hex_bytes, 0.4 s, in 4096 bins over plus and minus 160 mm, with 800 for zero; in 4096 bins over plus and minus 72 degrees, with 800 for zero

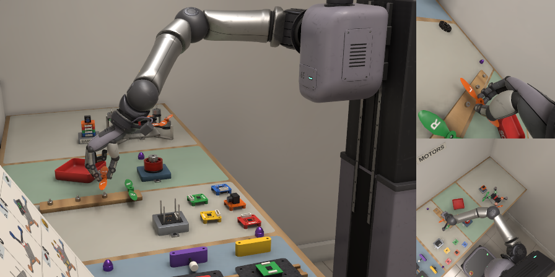R -239 460 1155, 0 100 -1, -97 0 -23, 8, tips 13 28 104, 20 50 106, 5 48 105, -8 34 52. Base. Camera 523, 0 31 95, 100 1 0

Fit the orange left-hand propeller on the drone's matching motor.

3E468F6287FF7F3800FFF8008008008008008008008008008008017DE800800800
